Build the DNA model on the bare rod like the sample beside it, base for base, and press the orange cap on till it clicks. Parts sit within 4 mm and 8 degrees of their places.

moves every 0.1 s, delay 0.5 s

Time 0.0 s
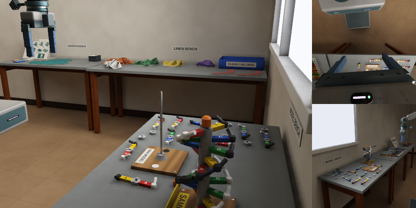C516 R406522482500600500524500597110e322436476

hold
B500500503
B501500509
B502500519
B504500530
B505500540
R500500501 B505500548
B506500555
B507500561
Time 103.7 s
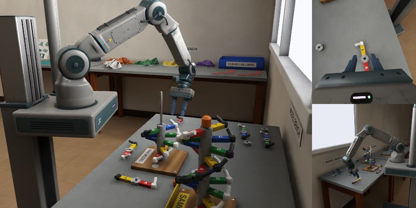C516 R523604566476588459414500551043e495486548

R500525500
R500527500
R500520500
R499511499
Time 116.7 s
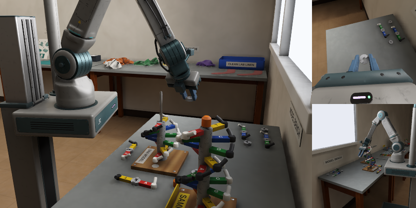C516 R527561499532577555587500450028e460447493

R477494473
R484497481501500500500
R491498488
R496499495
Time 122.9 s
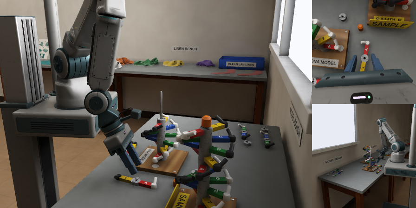C516 R484603439545589492483500402043e467465461

R500524501
R500527500
R500521499
R499512500
hold
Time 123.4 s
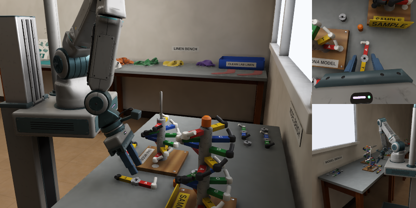C516 R484604439545589492483500402043e468467460

hold
hold
R500500500499500500460
R500500500500500500460
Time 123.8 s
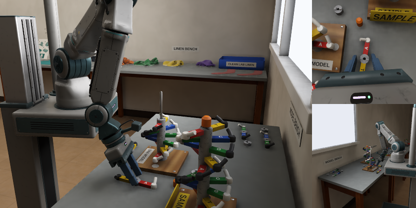C516 R484614439545589492483500401043e474476455

R500500500500500500460
R500500500500500500490
R500500500500500500490
R500500501500500500490
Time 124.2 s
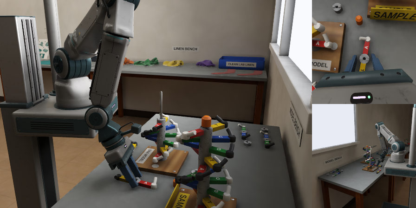C516 R483614439545589492483500402042e475476455

hold
hold
hold
hold
hold
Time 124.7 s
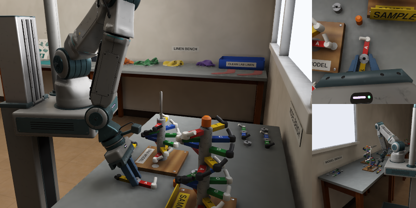C516 R483614439545589492483500402028e475477455

R501488500500499500500
R502475500500497500500
R507461499500491500500
R513453499500485500500
R518448499500479500500
R520447500500474500500
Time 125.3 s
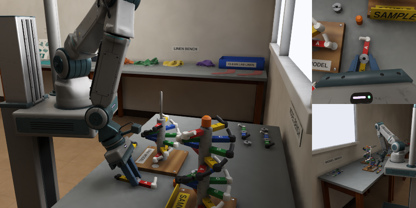C516 R484613439545589492483500401028e474475456

R521448502500471500500
R521451506501469500500
R521455512501468500500
R520459518500467501500
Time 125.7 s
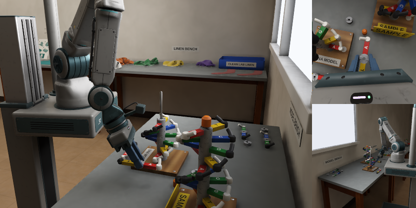C516 R489594439546589501503500400028e461458466

R519464525500466501500
R518468529500465500500
R517470531501465500500
R515470532501465500500
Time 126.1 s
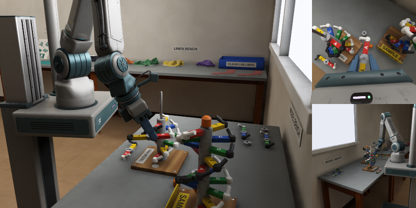C516 R498573441542588521546500411028e455449477

R512472532500466500500
R509474532500465500500
R503479530501464500500
R498485528501464500500
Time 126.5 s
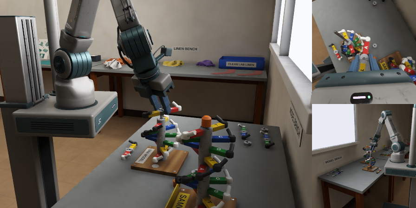C516 R506558453526589539583500445028e454447484

R491493523500466500500
R488500518500469500500
R487504512500474501500
R488506507500480501500
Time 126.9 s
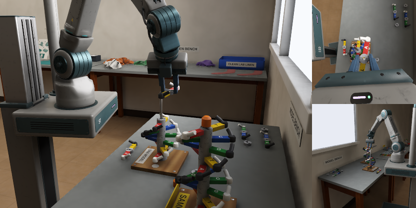C516 R510547466503589546600500494028e455446489

R491505504501487500500
R494504502501492500500
R497502500500496500500
hold
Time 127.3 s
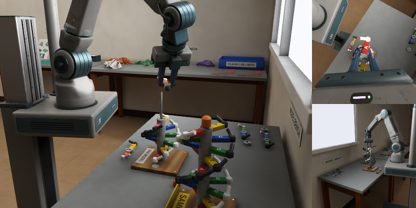C516 R505546474482589543592500539028e456445492

hold
R500500500500500500500
hold
hold
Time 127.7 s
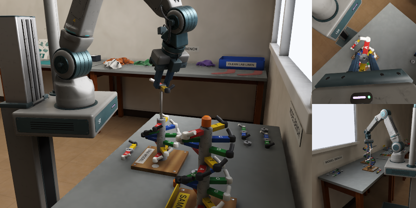C516 R502548475476588540586500552028e457446492

hold
R500501500
R500503499
R499505499
R499506500
R500507500
R500509500
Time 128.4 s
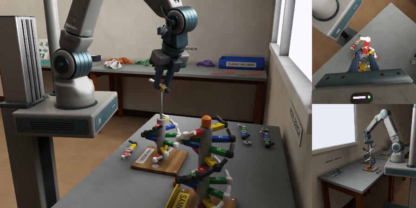C516 R502548475476588540585500552028e457446492

R500515500
R500522500
R501531500
R500537500
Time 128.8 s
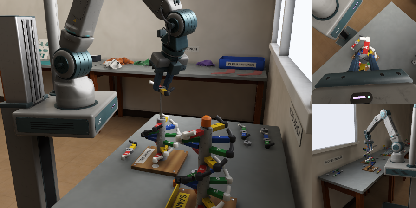C516 R502550475476588540585500552028e458446491

R500535500
R500529500
R500520500
R500513500
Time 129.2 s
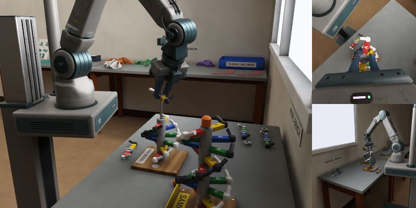C516 R502560475475588540585500552028e462449489

R500506500
hold
hold
R500499500500500500515
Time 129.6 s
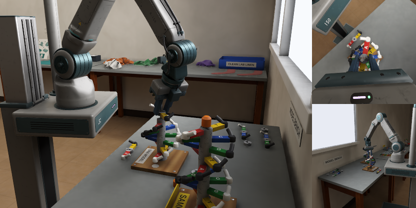C516 R502572475476588540585500552028e469454485

hold
R500500500
hold
hold
hold
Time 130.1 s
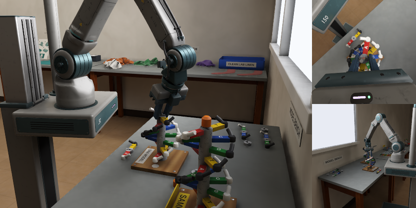C516 R502574475476588540585500552028e470455485

R503489495
R508478490500501500500
R519471484500504501500
R531471481501508501500
R543478487502512501500
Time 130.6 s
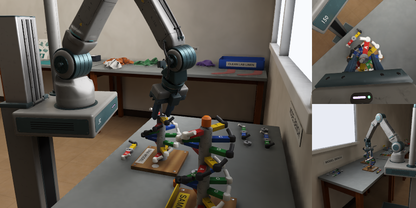C516 R502574475476588540585500552043e470455485

R549487498503516501500
R554497514503519501500
R555505527503520500500
R554511536503519500500
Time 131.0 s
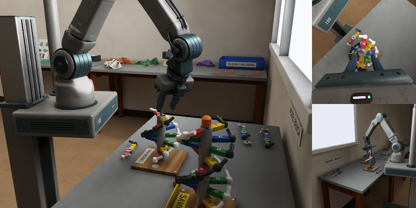C516 R510563469477588542588500547043e469454484

R551514540503518500500
R550517542503518499500
R549519542502519499500
R549520541502519499500
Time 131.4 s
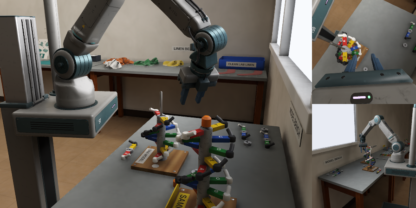C516 R532561473488586550597500523043e478460483

R549521540502519499500
R550521540503519499500
R550521540503519499500
R550522539502519498500
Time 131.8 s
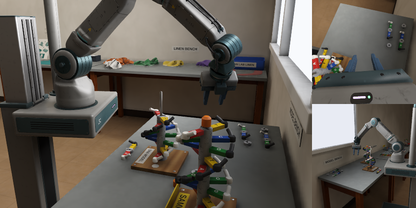C516 R553567490502584555600500496043e487467488

R549521539502519498500
R549522539502519498500
R549523539502518498500
R548524539501518498500
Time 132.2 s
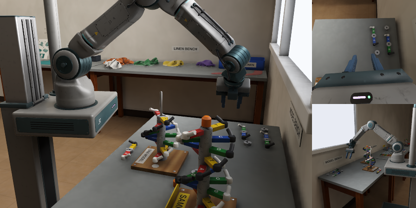C516 R574576507517582555595501470043e496476494

R548525538501518498500
R545525535501518497500
R541525531501516497500
R533523525501513498500
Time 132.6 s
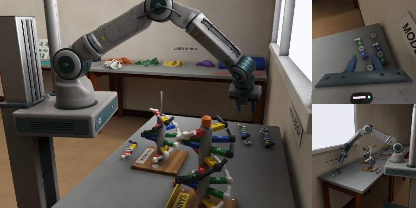C516 R595585524532580551584501446043e505487503

R524521519501510498500
R515516512500506498500
R508512505500503499500
R503506501
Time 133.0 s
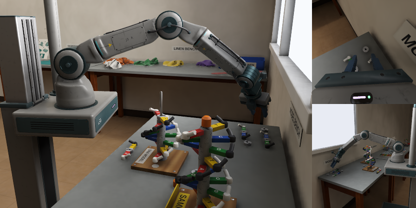C516 R614596538546578543568500427043e512504515

R501502500500501500500
hold
hold
hold
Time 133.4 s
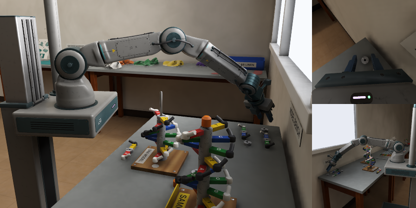C516 R621603544551577539561500421043e514515520

R500513499
R500525500
R500528500
R500520500
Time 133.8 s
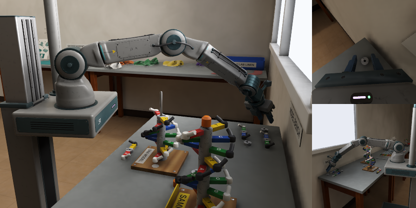C516 R622603544551577539560500420043e514516520

R500511499
hold
R500500500
R499499500500500500460
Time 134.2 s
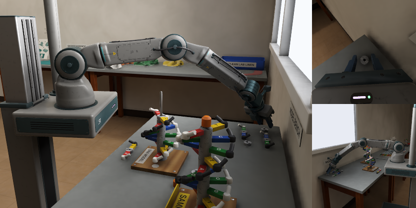C516 R622611544551577539560500420043e515522520

R500500500500500500460
R500500500500500500471
hold
hold
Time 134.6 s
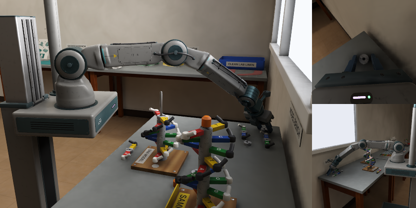C516 R622614544551577539560500420043e515525519

hold
hold
hold
R498488499500499500500
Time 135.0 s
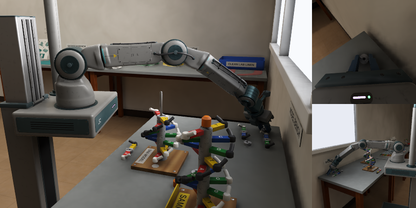C516 R621614544551577539560500420029e515524519

R494476496500496500500
R482465489500489500500
R469464482500482500500e493454478
R460464476500476500500
R455467474500472501500
R453469472500471501500
R452471471500470501500
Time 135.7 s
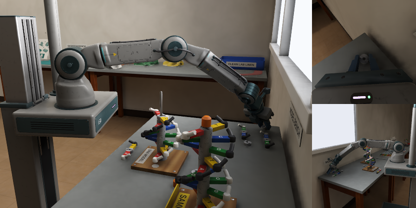C516 R620608543550577541564500423029e514515517

R451472471500470501500
R450473471500470501500
R450475470500469501500
R450476470500469501500
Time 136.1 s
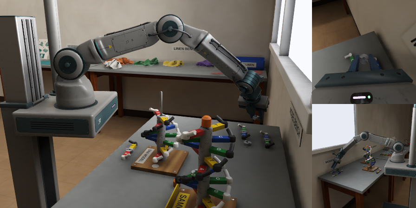C516 R603593533533577555586499449029e509497505

R450478469500469501500
R450478469500469501500
R450478469499469501500
R450478469499469501500
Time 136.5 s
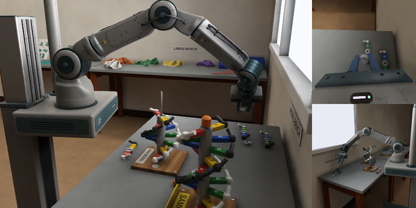C516 R582581521507577564599499490029e504488495

R449477469500469501500
R449477469500469501500
R451477468499470501500
R451476468499470501500
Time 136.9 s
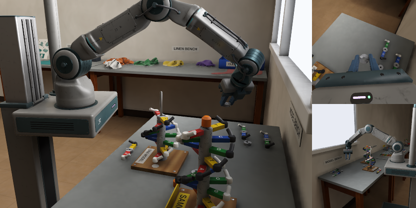C516 R562571509479577561594499534029e499481491

R451476468499469501500
R452476468499469501500
R453479471499471501500
R455484474500474501500
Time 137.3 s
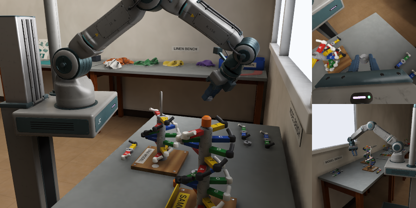C516 R540562496455577546570499571029e492471490

R461489480500478501500
R468493485499482501500
R478497490499487501500
R486499494500492501500
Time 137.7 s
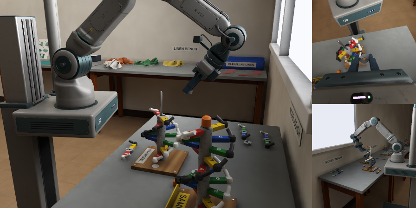C516 R520552483440577522534499594029e481460492

R494500497500497500500
hold
R499499500
hold
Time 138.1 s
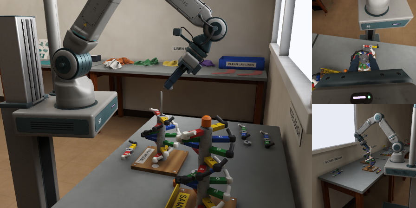C516 R504548475436577503505500600029e471453494

R500500500
hold
hold
hold
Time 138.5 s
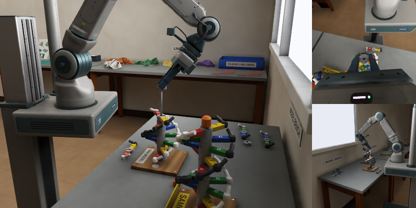C516 R502547474436577500500500600029e470452495

R498501500
R497503499
R498505499
R500506500
R500507500
R500509500
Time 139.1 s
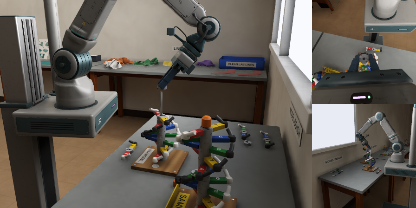C516 R502547474436577500500500600029e470452495

R500514500
R500520500
R500527500
R500532500
